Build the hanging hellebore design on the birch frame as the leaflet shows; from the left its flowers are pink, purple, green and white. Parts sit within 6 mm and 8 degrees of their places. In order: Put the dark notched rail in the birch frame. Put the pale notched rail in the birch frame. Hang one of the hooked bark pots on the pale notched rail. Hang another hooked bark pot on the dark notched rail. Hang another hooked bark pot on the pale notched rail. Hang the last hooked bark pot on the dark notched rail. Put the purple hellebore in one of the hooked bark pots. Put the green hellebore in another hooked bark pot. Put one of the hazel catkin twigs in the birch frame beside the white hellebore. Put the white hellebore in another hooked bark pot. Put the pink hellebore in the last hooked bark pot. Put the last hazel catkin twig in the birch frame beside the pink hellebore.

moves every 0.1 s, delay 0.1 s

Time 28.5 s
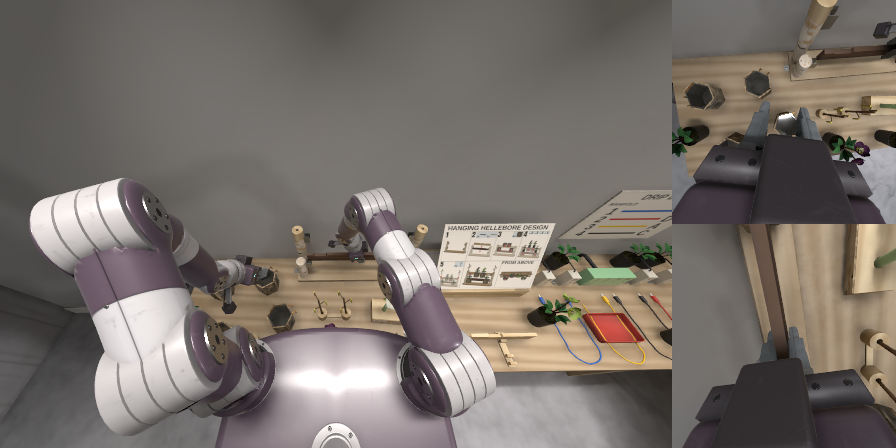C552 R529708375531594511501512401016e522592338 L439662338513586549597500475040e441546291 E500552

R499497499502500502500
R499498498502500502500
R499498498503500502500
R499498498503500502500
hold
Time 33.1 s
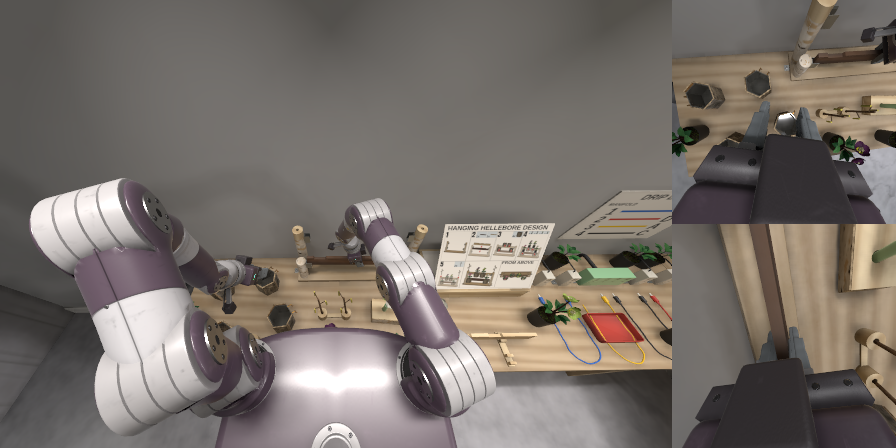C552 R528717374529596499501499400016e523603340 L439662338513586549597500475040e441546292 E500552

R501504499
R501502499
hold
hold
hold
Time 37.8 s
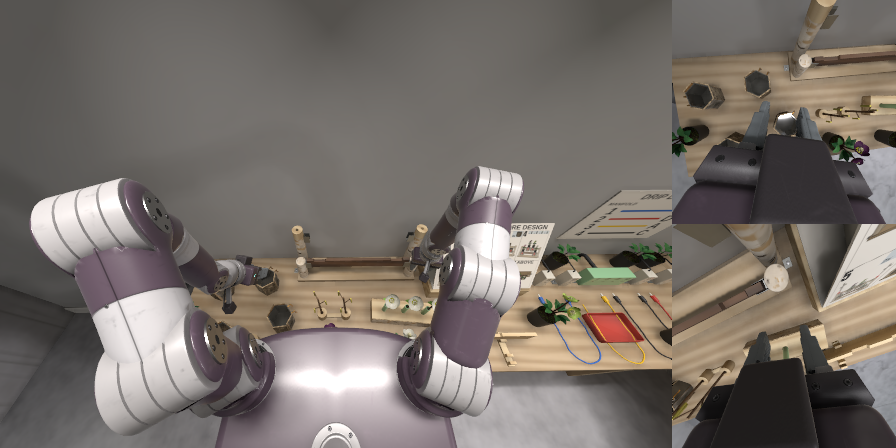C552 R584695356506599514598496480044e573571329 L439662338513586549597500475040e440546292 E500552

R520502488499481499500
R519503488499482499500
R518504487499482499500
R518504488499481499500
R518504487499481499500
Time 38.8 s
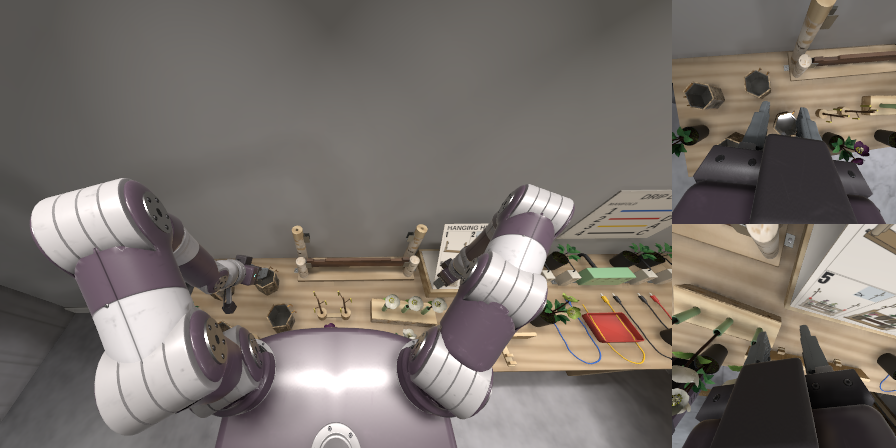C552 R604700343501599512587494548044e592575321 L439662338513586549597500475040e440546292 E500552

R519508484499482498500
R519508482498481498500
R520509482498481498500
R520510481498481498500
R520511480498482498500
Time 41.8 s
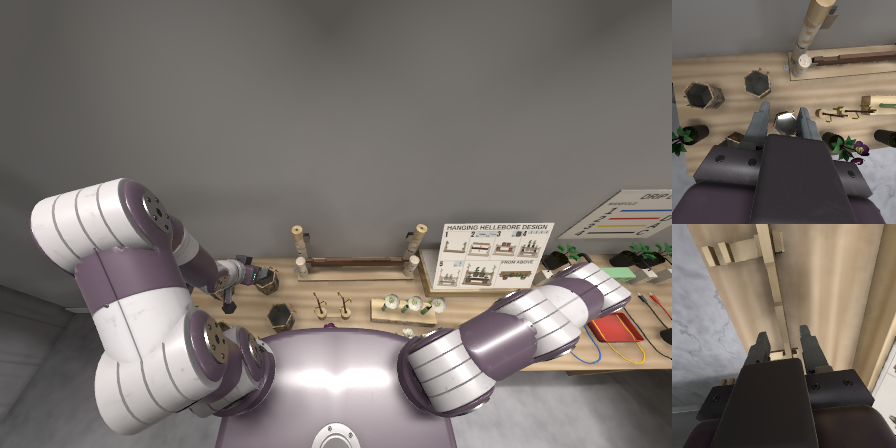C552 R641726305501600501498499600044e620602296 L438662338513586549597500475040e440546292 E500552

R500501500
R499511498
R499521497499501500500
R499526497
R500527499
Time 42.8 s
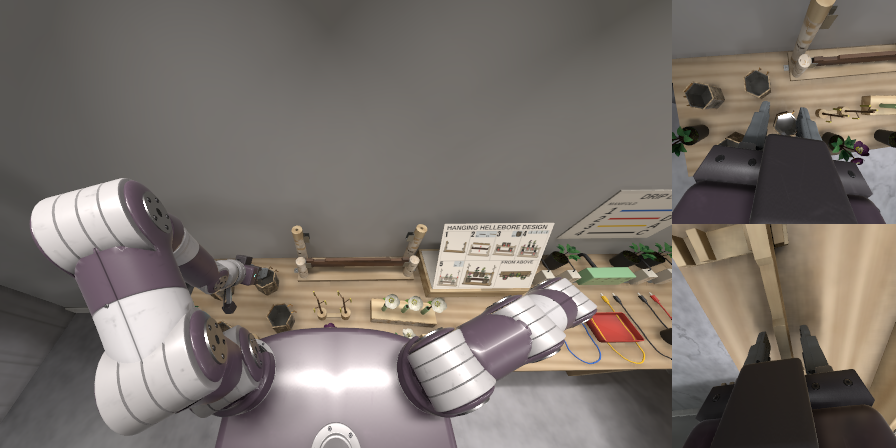C552 R642742304500600500498500600044e620618296 L438662338513586549597500475040e440546292 E500552

R499498500500500499460
R499499500500500499460
R499499500500500500460
hold
R499499499
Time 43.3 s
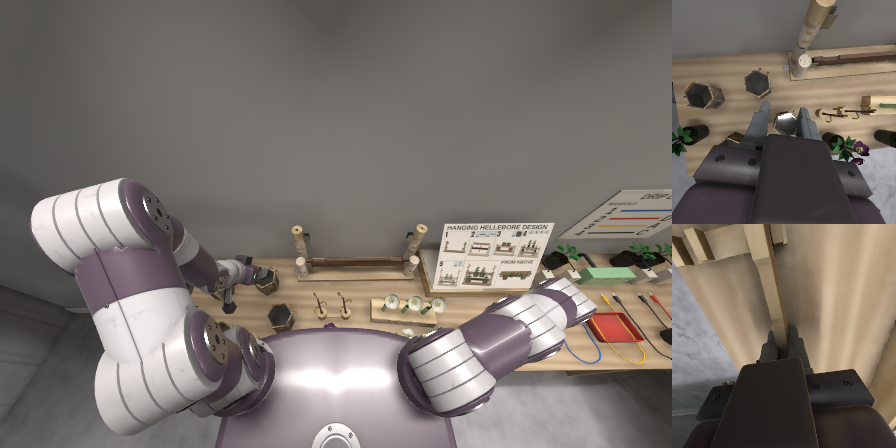C552 R642742305501600500499500600016e620618296 L439662338513586549597500475040e440546292 E500552

hold
hold
R499491499
R499483499
R500478500
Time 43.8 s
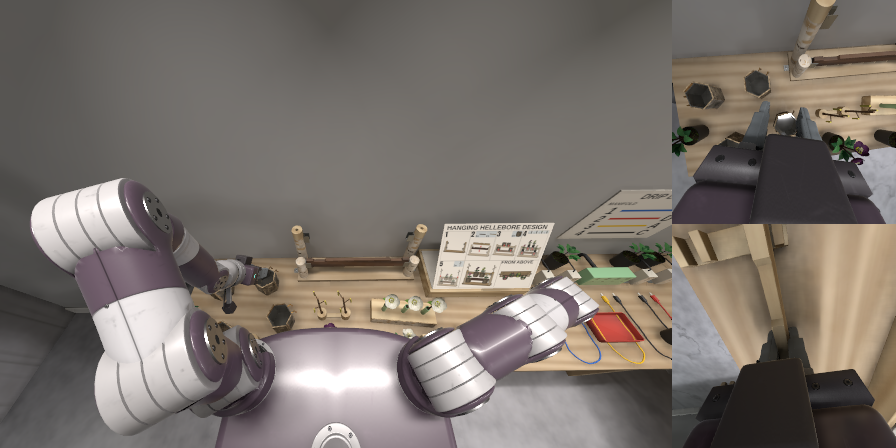C552 R642740304501600500498500600016e620617296 L438662338513586549597500475040e440546292 E500552

R499476499
R498466499
R497456498501500500500
R496448497
R494445496e495448496 Le500500499
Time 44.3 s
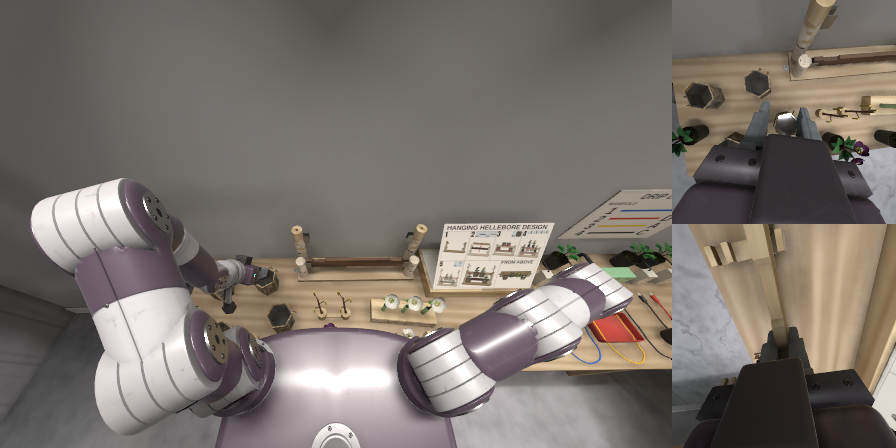C552 R641723304502600501498499600016e620601295 L438662338513586549597500475040e439546292 E500552

R492443498501500501500
R490444500
R487445503501500501500
R485444506502500501500
R482446510
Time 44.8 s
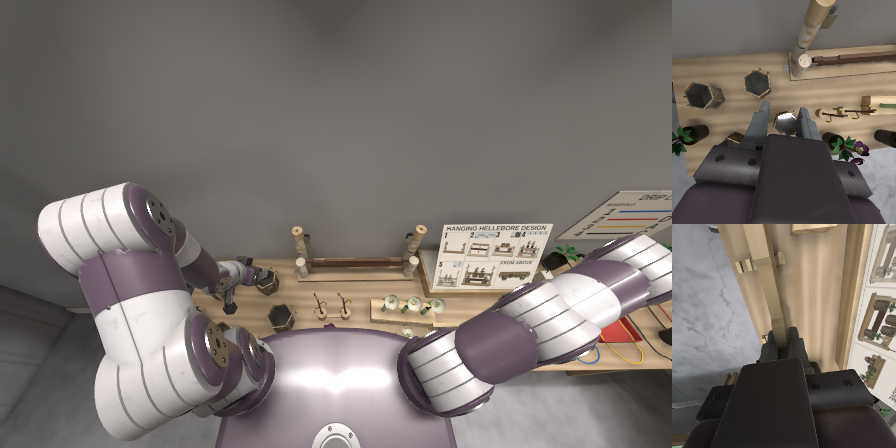C552 R636695304502600503498497600016e614575293 L438664338513586549597500475040e440548292 E500552

R479448513502500501500
R476451517502500502500
R474453522502500502500
R471457526502500501500
R468461529503500501500
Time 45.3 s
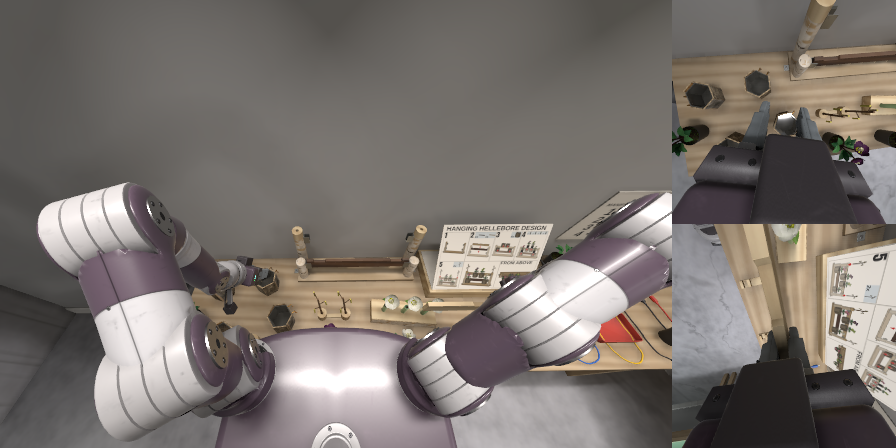C552 R625670313501600506499494600016e597553293 L439664338513586549597500475040e440548292 E500552

R466467532503499501500
R464471535503499501500
R463475538503500501500
R462479539503500502500
R461483539503500502500
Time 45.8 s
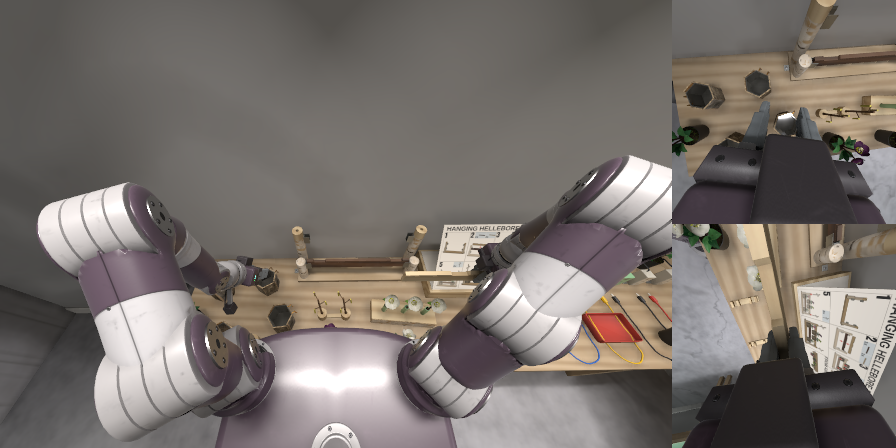C552 R607655331500599511499489599016e579542295 L439664338513586549597500475040e440548292 E500552

R460486538503500501500
R457488537503500501500
R455491536503499501500
R454494535503499501500
R453497534
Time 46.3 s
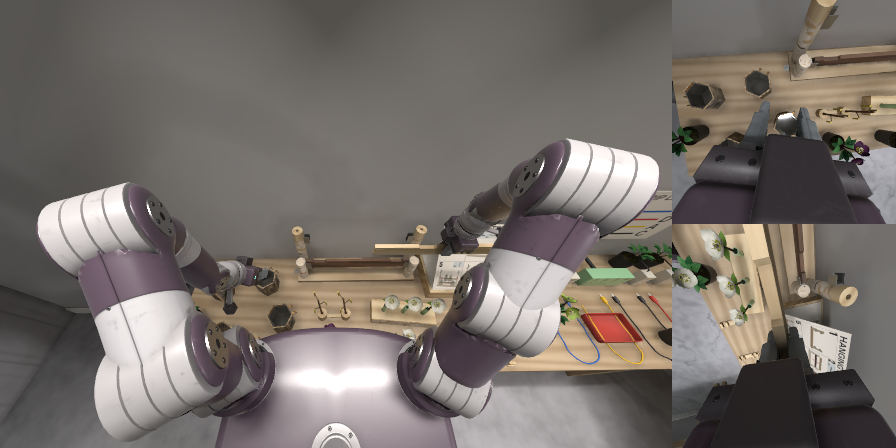C552 R585649351499599515499485599016e567540300 L439664338513586549597500475040e440548292 E500552

R452499532503500502500
R451502531
R451505529503500501500
R451507528
R450509526503499501500
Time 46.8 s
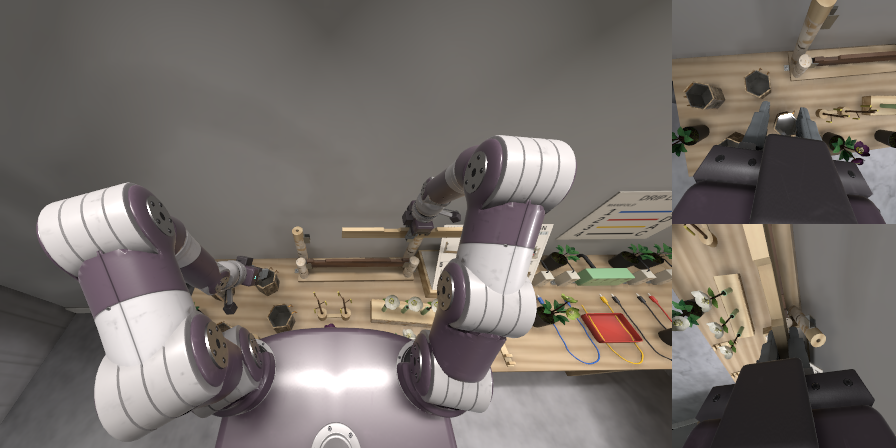C552 R560651367499598518499482598016e556543309 L439664338513586549597500475040e440548292 E500552

R449511525
R449514523502500502500
R450516522502500501500
R454517521
R459517520502499501500
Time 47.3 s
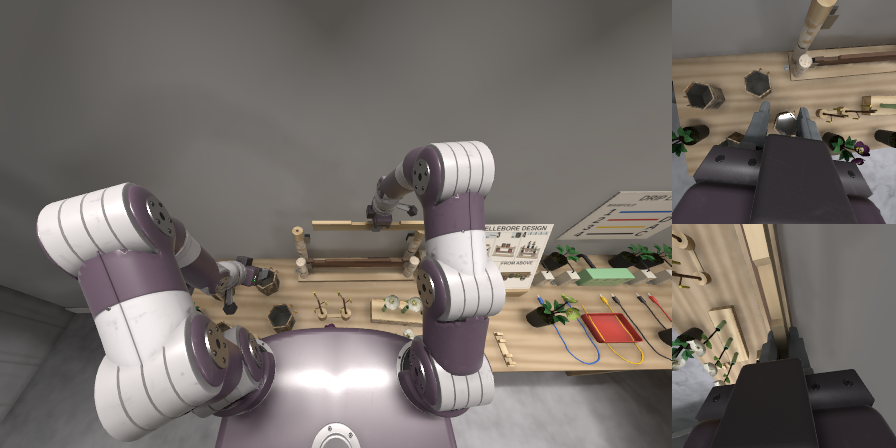C552 R535658380498598521499479598016e543550319 L439664338513586549597500475040e441548292 E500552

R472517518
R485514515
R495508509
hold
hold
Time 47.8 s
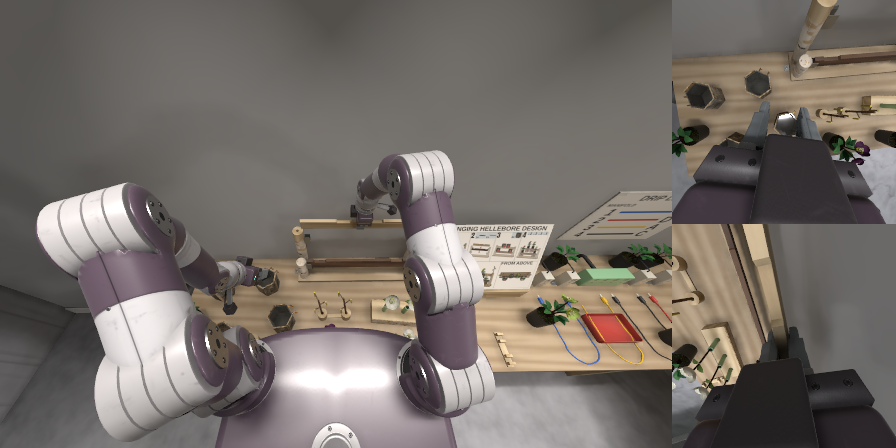C552 R524665387497598522499478598016e536560326 L439664338513586549597500475040e441548291 E500552

hold
hold
R500499499
R501499499
hold
hold
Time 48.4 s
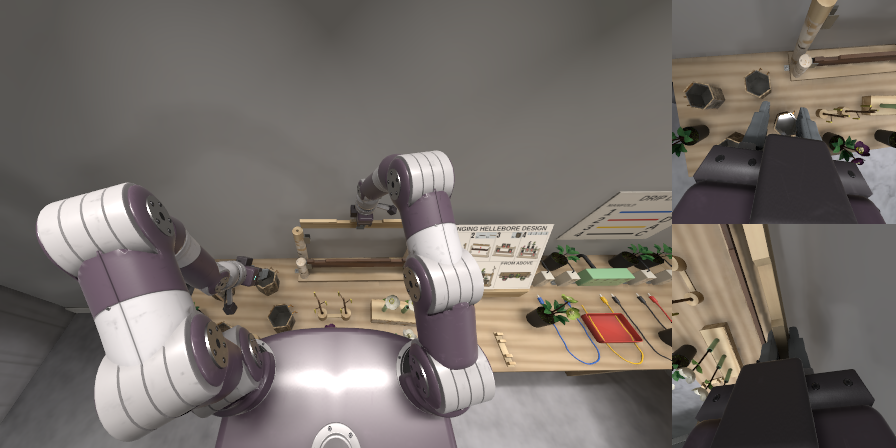C552 R524665388497598522499478598016e536560326 L439664338513586549597500475040e441548292 E500552

R501499498
hold
hold
R502506501500501500500
R504513502
R505517501499501500500
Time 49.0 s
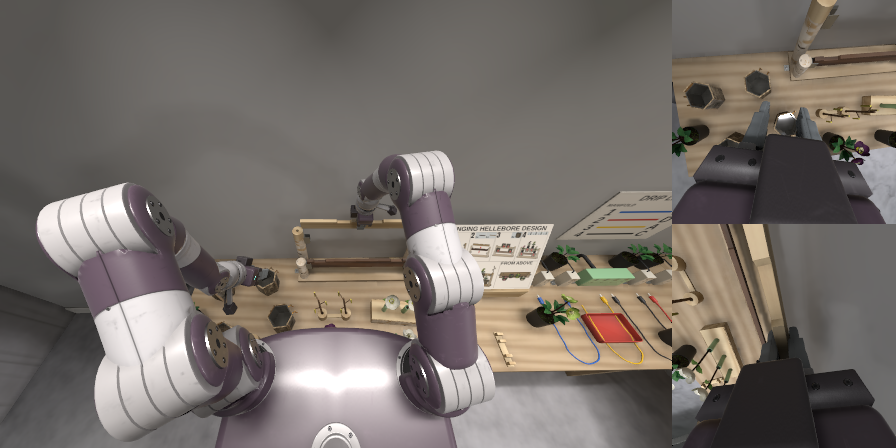C552 R525666388497598522499478598016e536561327 L439664338513586549597500475040e441548292 E500552

R504515500
R502513500
R501510499
R500505498
hold
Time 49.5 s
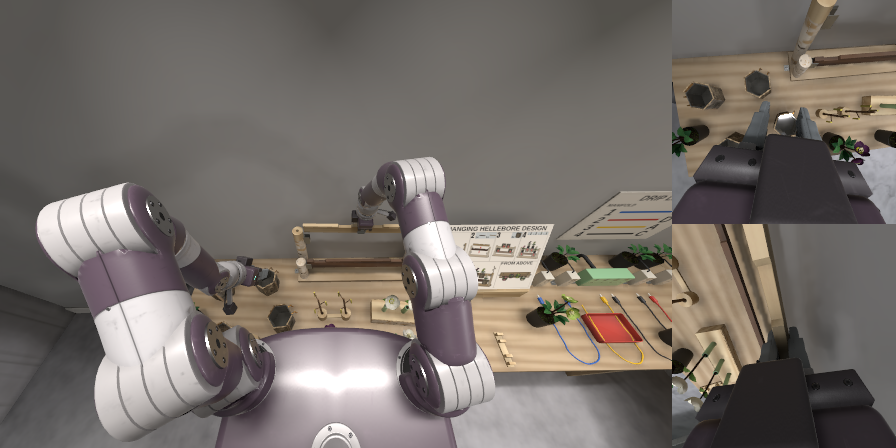C552 R526675388497598521500479598016e536566331 L439664338513586549597500475040e440548291 E500552

R500499499
hold
hold
R501501499500500501500
R501503499
R501504499
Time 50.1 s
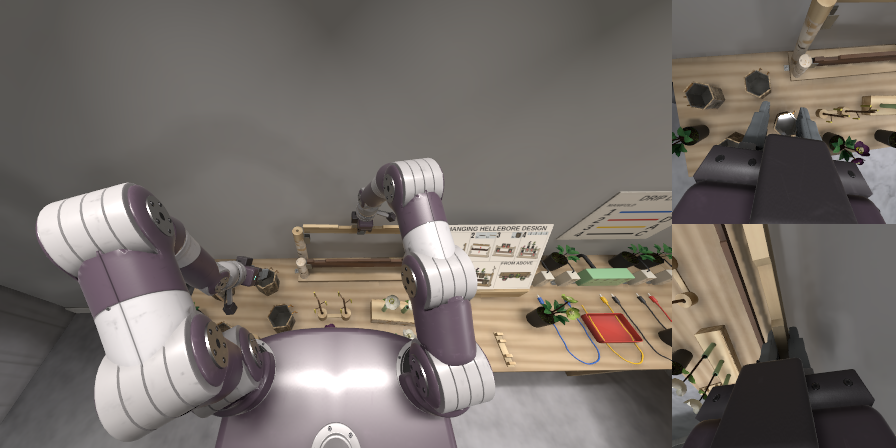C552 R526676389497598521500479598016e536567331 L439664338513586549597500475040e441548292 E500552

R501504499501500501500
R501504497
R501503496500501501500
R501503497499501500500
R502503498
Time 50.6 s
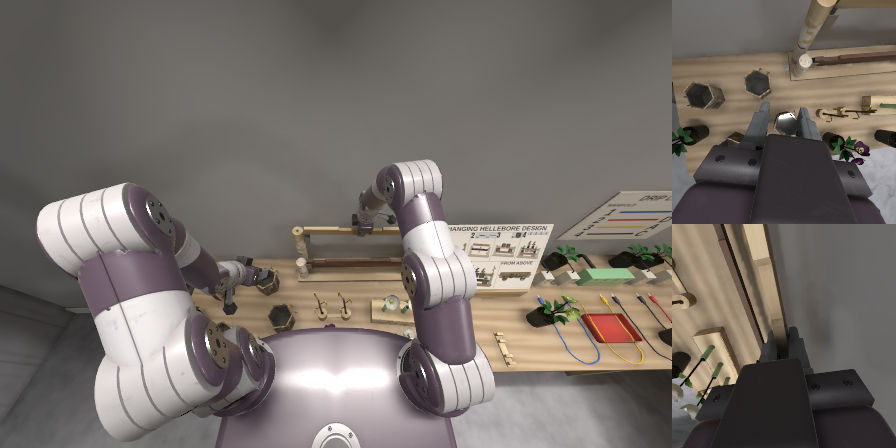C552 R526678388496598521501479598016e537568332 L439664338513586549597500475040e441548292 E500552

R502503499499500498500
R502503499
R503503499499499499500
R502502497
hold
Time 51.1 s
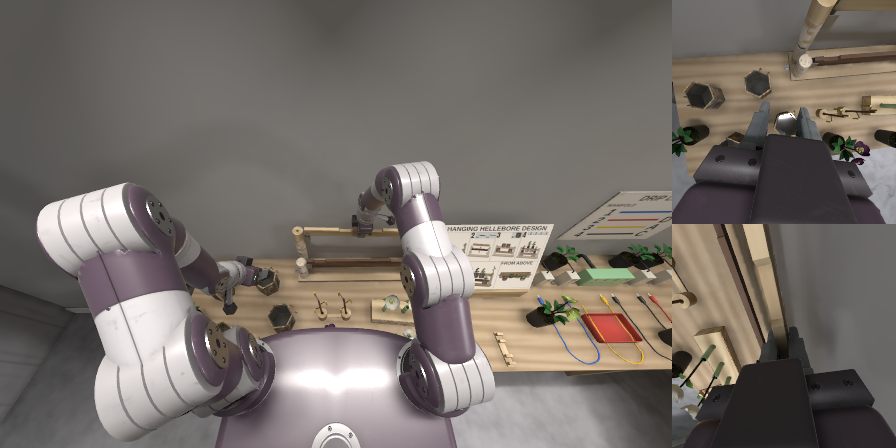C552 R527680388497598520501480598016e536570333 L439664338513586549597500475040e441548292 E500552

R502502497499499499500
hold
R502500499498499500500
hold
R502500499498500500500
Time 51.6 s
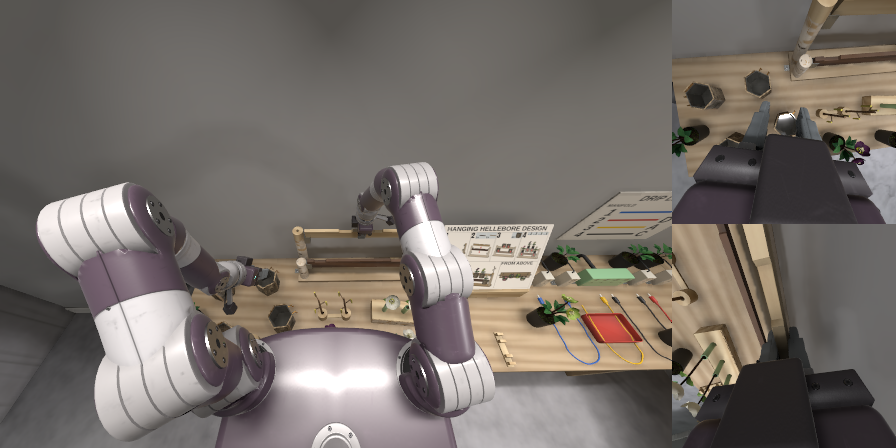C552 R527681387499598518499482598016e536571333 L439664338513586549597500475040e441548292 E500552

hold
R502500500498500500500
hold
R502499500499500501500
R502499500499500501500
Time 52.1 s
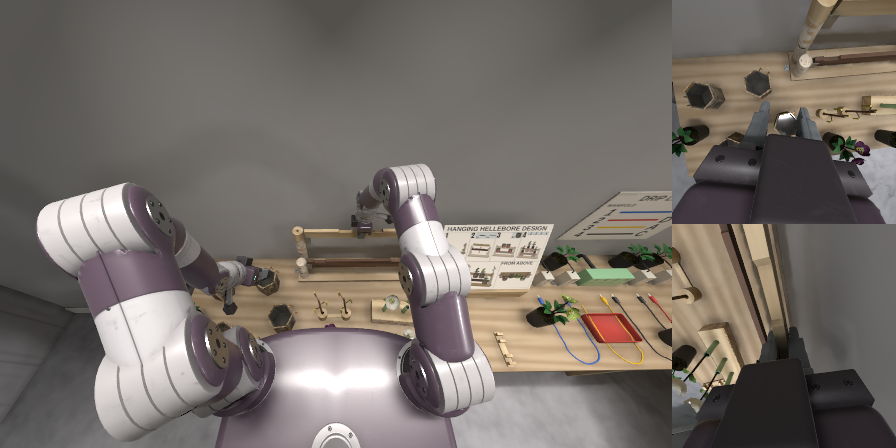C552 R527682388499599514499486599016e536572334 L439664338513586549597500475040e441548292 E500552

R502500500498500500500
R502500500498500500500
hold
R502499500499500501500
hold
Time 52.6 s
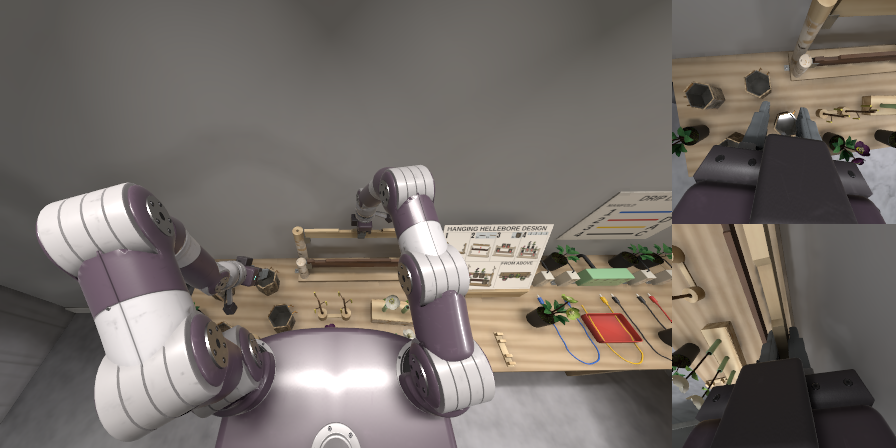C552 R527682388499599511499489599016e536573335 L439664338513586549597500475040e441548292 E500552

hold
R502500500500500500500
R502501500499500500500
R501501500498500500500
R501500500498500500500
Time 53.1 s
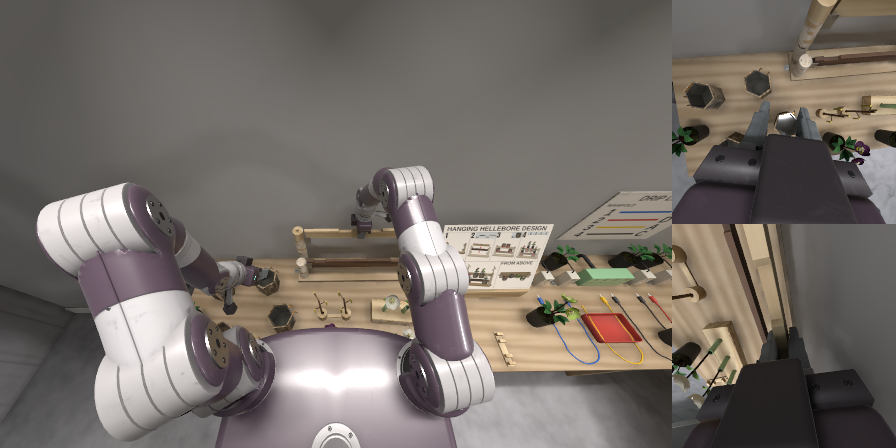C552 R527682388499600509499491600016e536574336 L439664338513586549597500475040e441548292 E500552

R501500500499500500500
R501502500499500500500
R501506500499500500500
R501510500499500500500
R501511499
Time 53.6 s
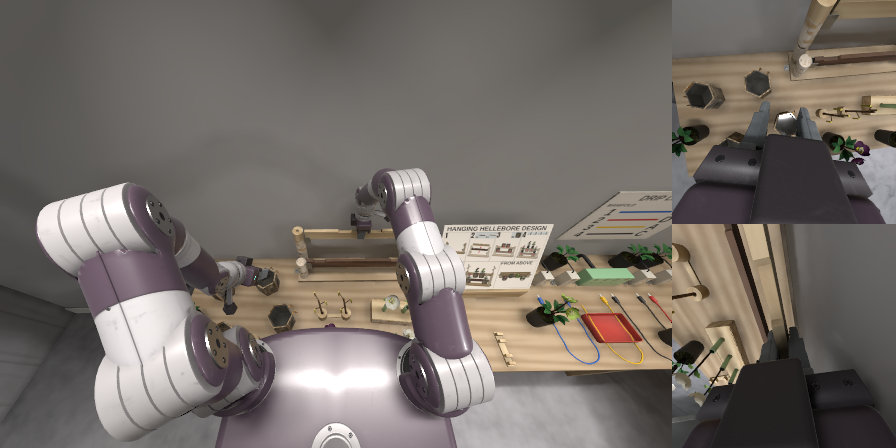C552 R527684388500600506499494600016e536577337 L439664338513586549597500475040e441548292 E500552

R501510499500500500500
R501507499
R501504499
R501502499
hold
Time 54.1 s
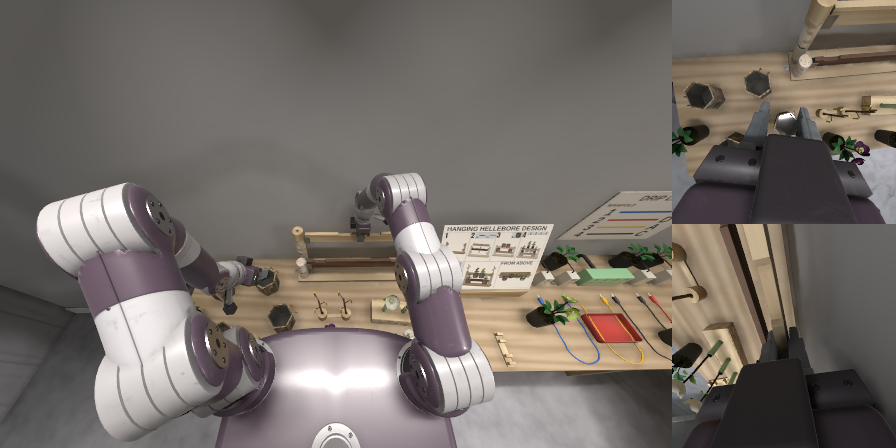C552 R527689388500600505499495600016e535581338 L439664338513586549597500475040e441548292 E500552

hold
R501499500
hold
hold
hold
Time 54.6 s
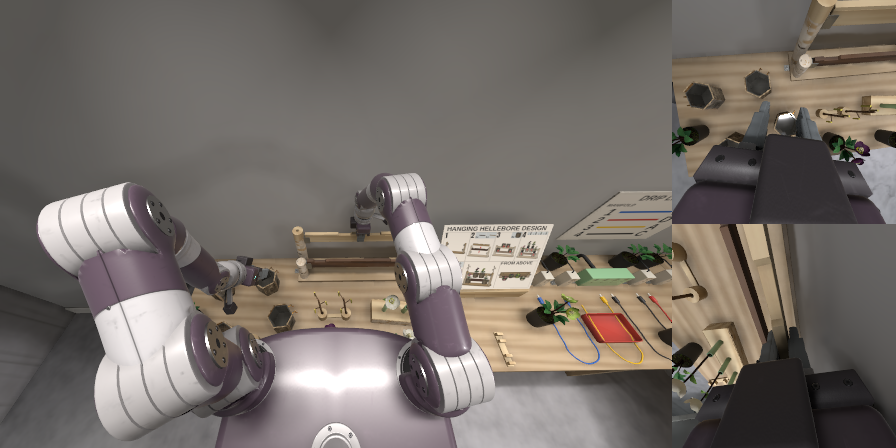C552 R527689388500600504499496600016e535581338 L439664338513586549597500475040e441548292 E500552

R501499499500500500500
hold
hold
hold
R501499499500500500516
hold
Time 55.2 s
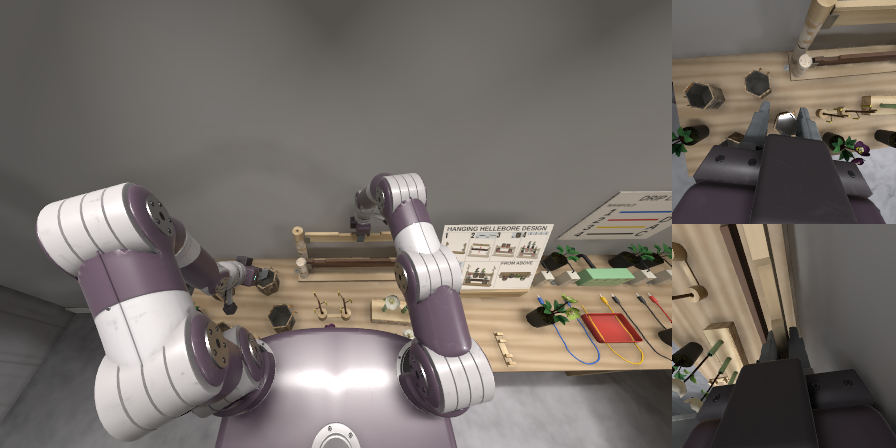C552 R527689388500600504499496600016e535581338 L439664338513586549597500475040e441548292 E500552

hold
hold
L501499499500500500497
R500495498501500500500 L497506501500500500497
R500488497 L492516504500499500500
R500480496 L487526508499497501500
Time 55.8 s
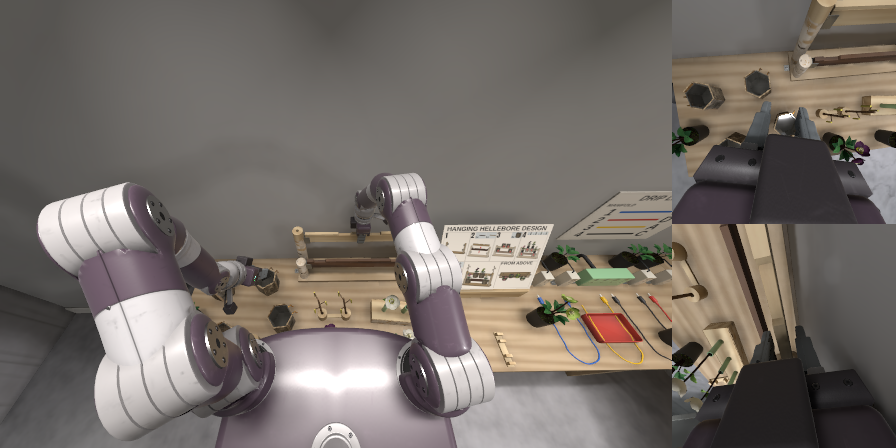C552 R527688388500600505499495600032e535580338 L438665338513586549597500475037e440548292 E500552

R500476495500500500508 L482535511498495501500
R503475491500502500500 L479540513498493501500
R508476486500505499500 L478542513498492501500
R516481481501510499500 L479542513498492501500
R523488475501515498500 L479542513498492501500
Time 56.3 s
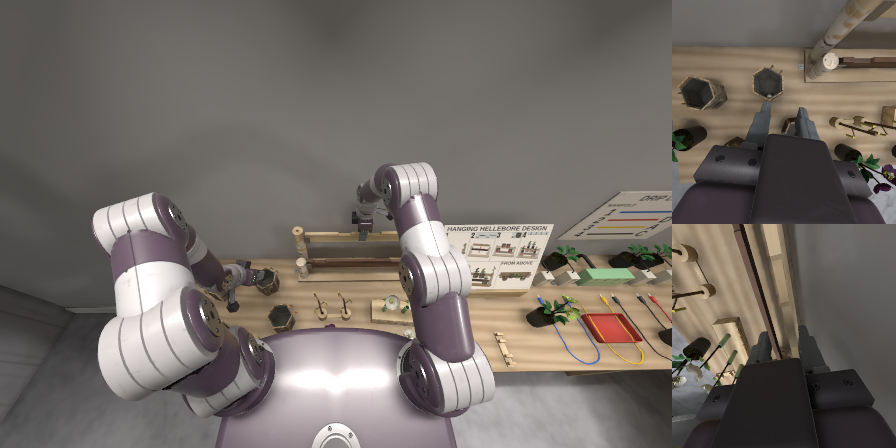C552 R528677385501600506502494600040e537570333 L429683344509588547599499483037e432565304 E500552

R526493473501518498500 L479541513498492501500
R525495474502519497500 L478541513498492502500
R523495475503520498500 L479540513498493502500
R522495477503520498500 L480538512499494501500
R521495478503520499500 L483532510499495501500
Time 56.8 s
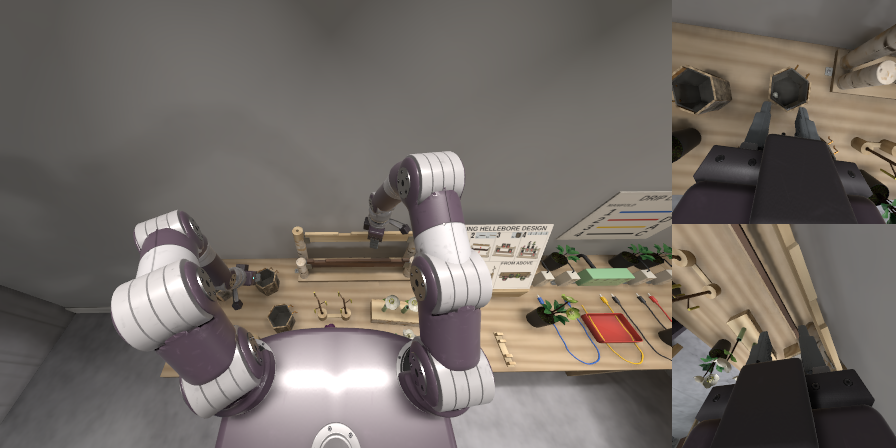C552 R539673373506599509532489594040e541559326 L418706352502590544600499496037e424586315 E500552

R520496478504520500500 L487524508500496501500
R520495479506519501500 L492514505500497501500
R520495480507518502500
R520495480507518504500
R519496481507518505500
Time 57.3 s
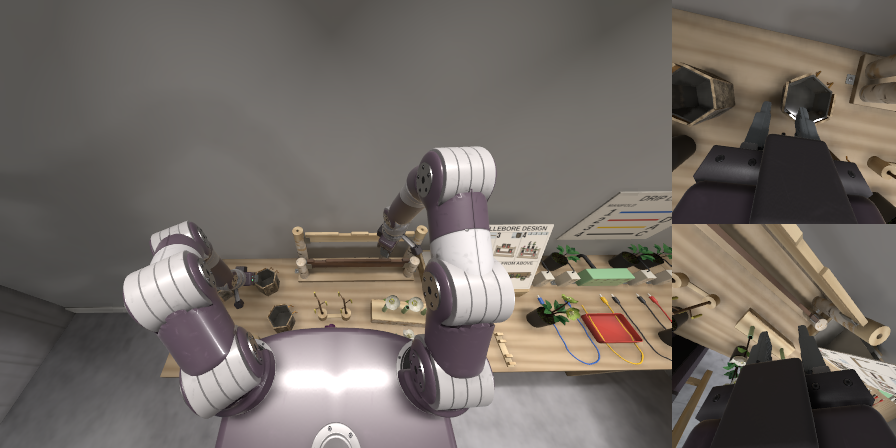C552 R550670362508598516563482576040e547553319 L412717356499590543600500502037e421597318 E500552

R517496481508517506500
R516496482509516507500
R516495482509516508500
R517495481509515508500
R517495481509514509500
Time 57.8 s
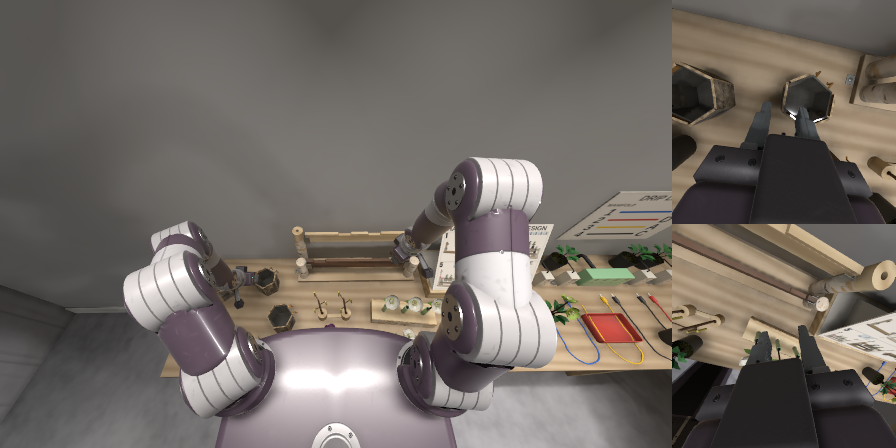C552 R558668353503595530585482550040e554550307 L412717356499590543600500502037e421597318 E500552

R517495481509514510500
R518495481508514511500
R519495481508513511500
R518495481507511510500
R515495482505509508500
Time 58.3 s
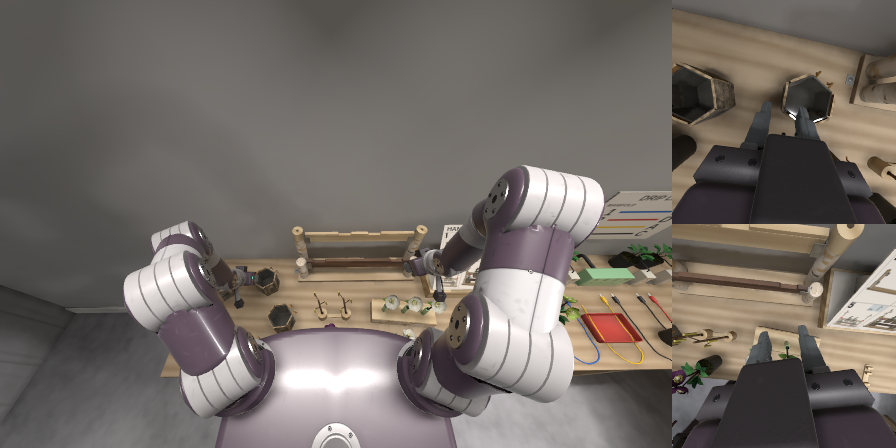C552 R568666344495589544597493525040e563548299 L412717356499590543600500502037e421597318 E500552

R510496487503506505500
hold
R501500499
hold
hold
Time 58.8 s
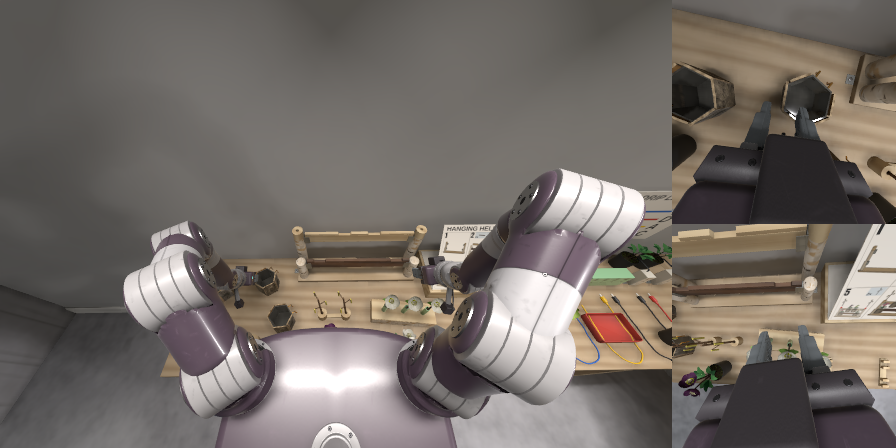C552 R572665339492586550599500516040e569547297 L412717356499590543600500502037e421597319 E500552

hold
R501499498
R502499498 L501498498
hold
hold
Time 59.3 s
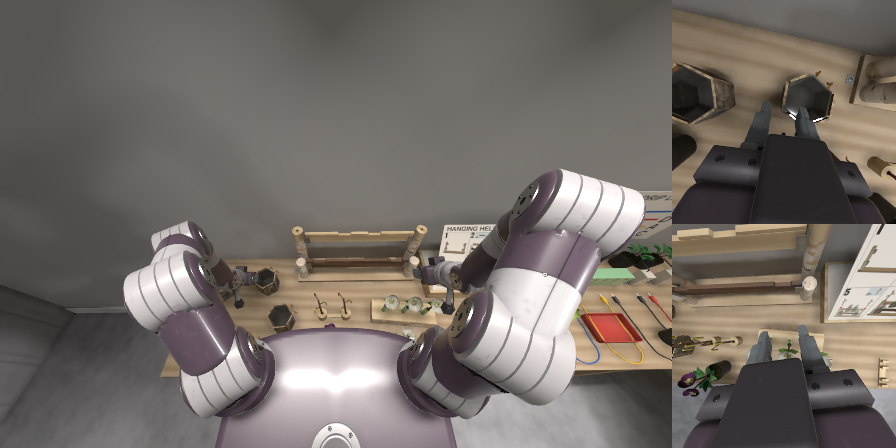C552 R572665339492587550599499516040e569547297 L412717356499590543600500502037e421597318 E500552

L500501499
L500508502
L500516506
L501522508
L501523509
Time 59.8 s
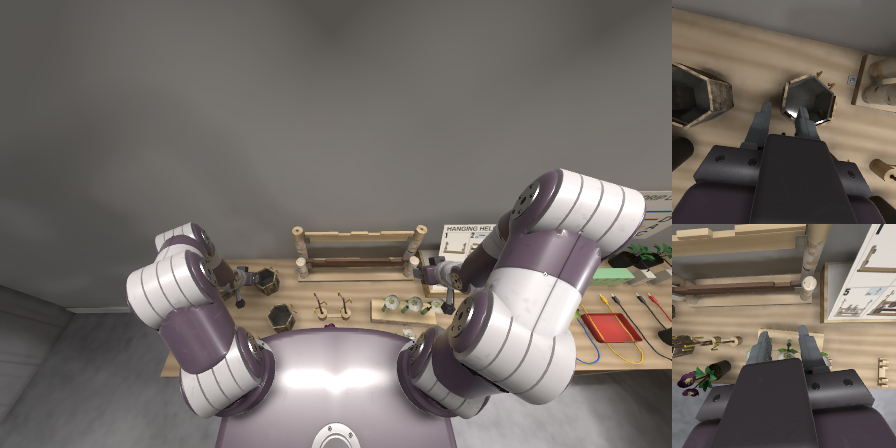C552 R572665339492587550599499516040e569547297 L412720358499590543600500502037e421601320 E500552

L500521509
L500520508
L500516507
L500513505
L500507503
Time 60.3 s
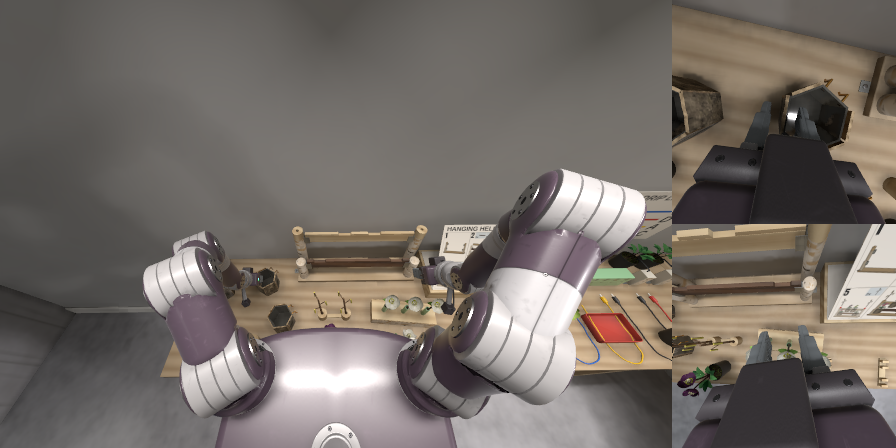C552 R572665339492587550599499516040e569547296 L412732362499590543600500502037e421613323 E500552

hold
hold
L500498499500500500463
L500499499
hold
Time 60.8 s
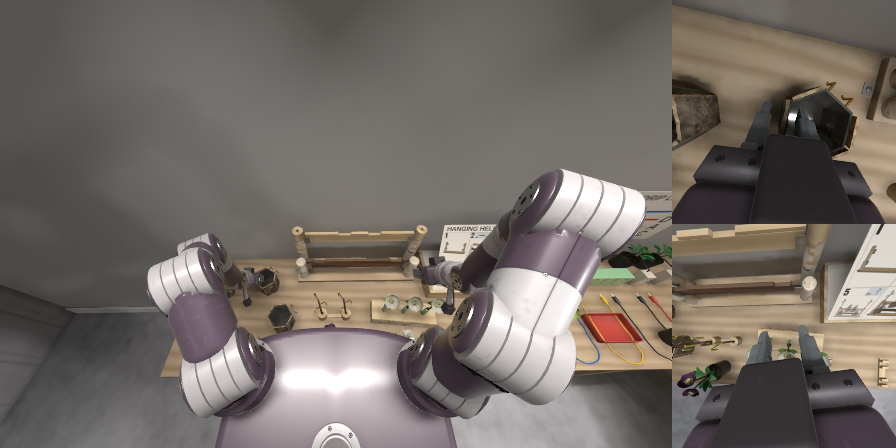C552 R572665339492587550599499516040e569547297 L412734363499590543600500502023e421615323 E500552

hold
hold
hold
L500487499
L501474499
L503462500
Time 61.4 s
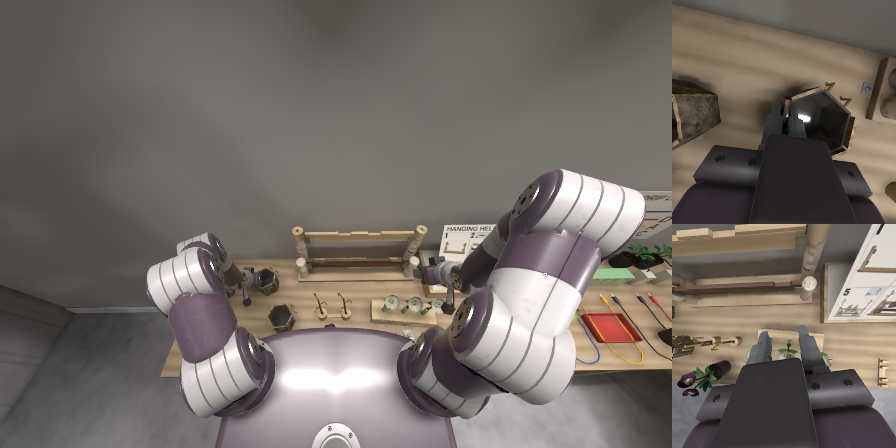C552 R573665339492587549599499516040e569547296 L412732363499590543600500502011e421613323 E500552

L506456499500499500500
L509450500500498499500
L513448500500497499500
L515447500500496499500
L517447499500496499500
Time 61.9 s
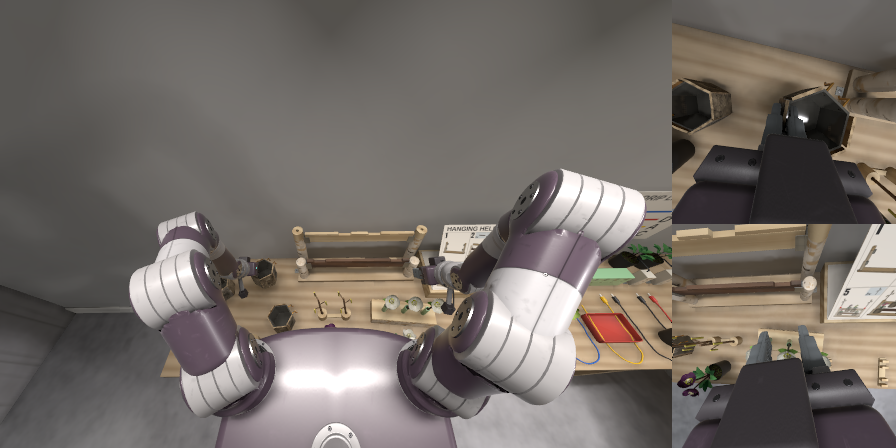C552 R572665339492587549599499516040e569547297 L416709363498590543600500505011e426591321 E500552

L520447499500495499500
L522449499500495499500
L525451499500494499500
L528453498501493499500
Re500500501 L532456497501492499500e532473464
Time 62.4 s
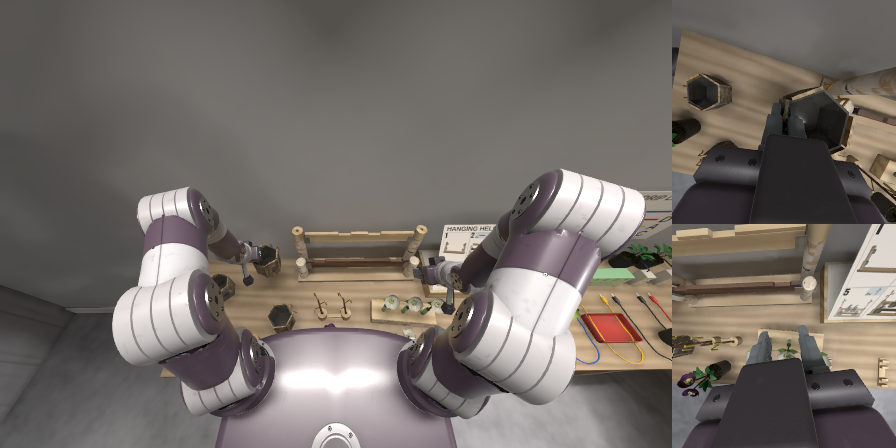C552 R572665339492587549599499516040e569547297 L426683363495590543599499514011e438567313 E500552

L536461496500492499500
L540471495500492498500
Re498500498 L542479494501491498500e522494476
L544487494501491498500e519487496
L549496495500492498500e520490503
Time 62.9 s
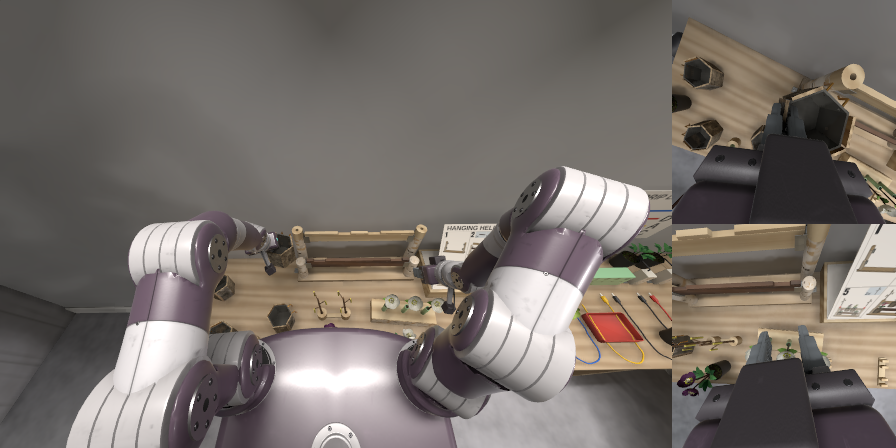C552 R572664339492587550599500516040e568546297 L444665361489590542596498529011e452560292 E500552

L553503495500492498500e522500503
L555506495501494498500e524503506
L555506496501495498500e527504510
L555506498501495499500e530505514
L555506502501494499500e532508515
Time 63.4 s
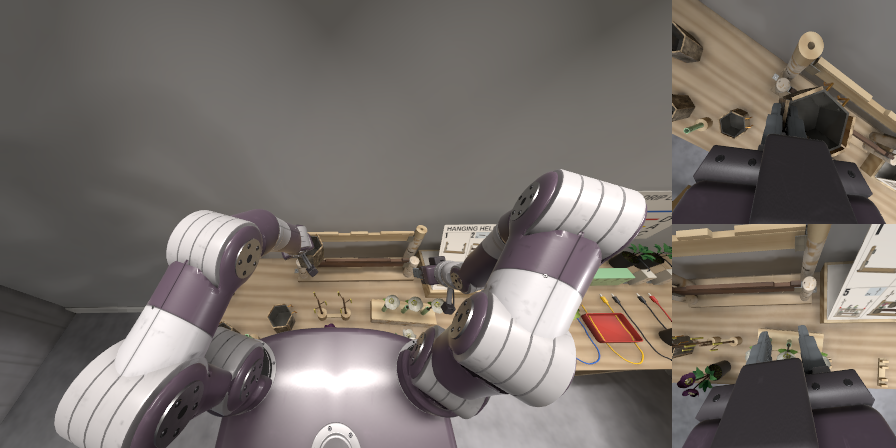C552 R572664339492587550599499516040e568547296 L470667358485590541591496542011e464560294 E500552

L554506508501495498500e532512515
L550506513501495498500e530514515
L542506518501496498500e527516517
L530506521501497498500e520515518
L517506521
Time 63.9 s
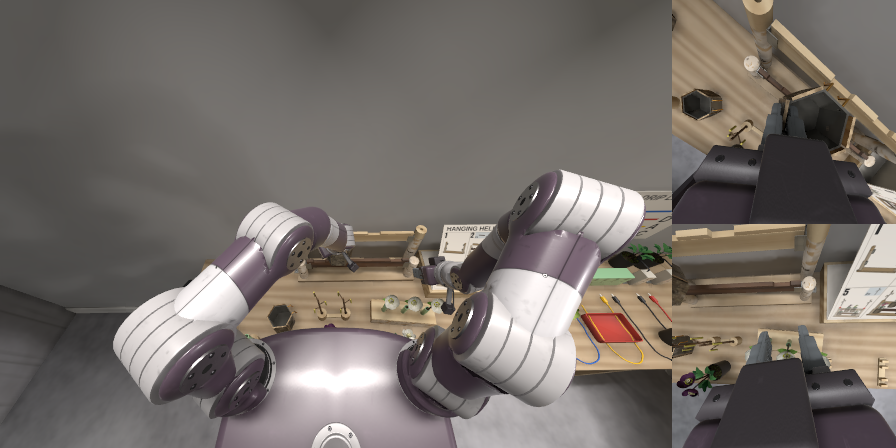C552 R572665339492587550599499516040e568547296 L496671363482590540586495551011e480567302 E500552

L507505516
L502502508
L500499502
hold
hold
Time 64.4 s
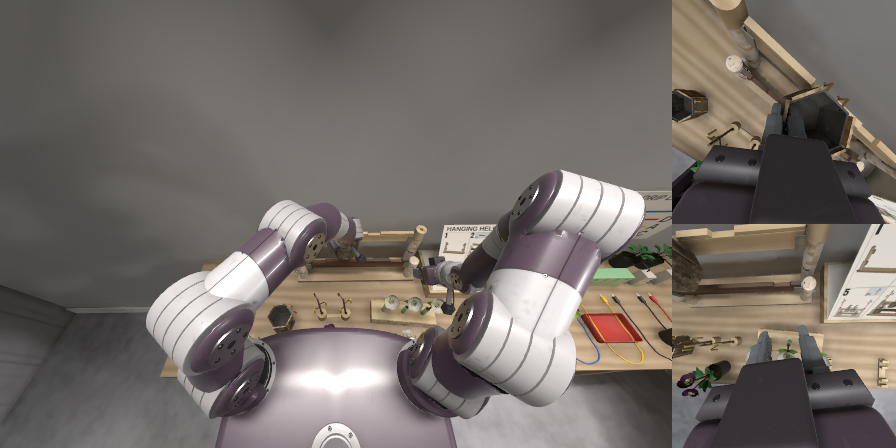C552 R572665339492587550599499516040e568547296 L501673370482590541586494551011e484571307 E500552

hold
hold
L498499499
L498499499
hold
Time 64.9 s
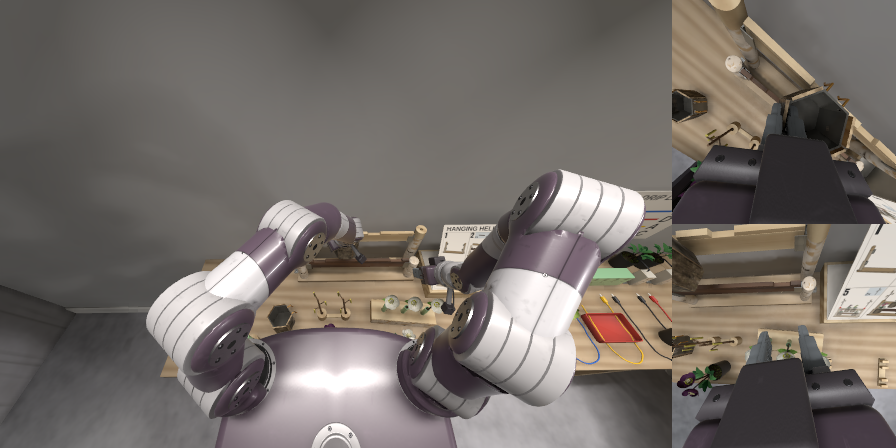C552 R572665339492587550599500516040e568547296 L501673370482590541586494551011e484571307 E500552

hold
L498505500
L497511502
L497516502
L499517501
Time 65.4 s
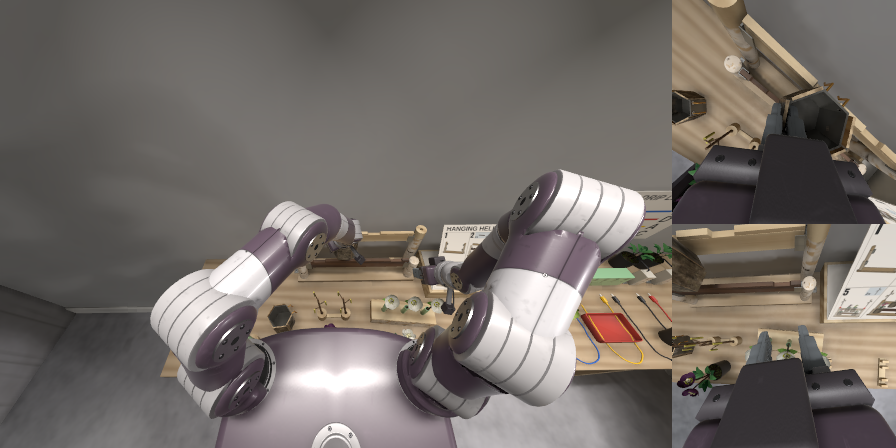C552 R572665339492587550599500516040e568547297 L500676371482590540585494552011e484573309 E500552

L499515500
L499511499
L499509498
L499507499
hold
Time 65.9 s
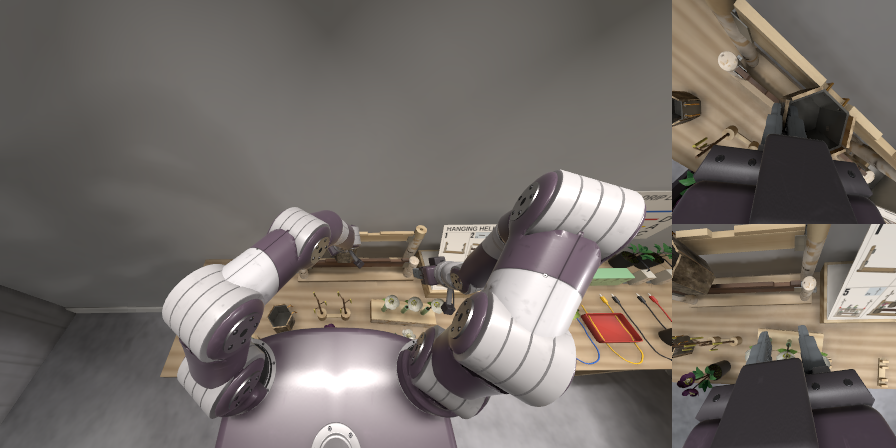C552 R572665339492587550599500516040e568547296 L500684372482590541585494552011e485579311 E500552

hold
L499499499
hold
L499499499500500500515
hold
hold
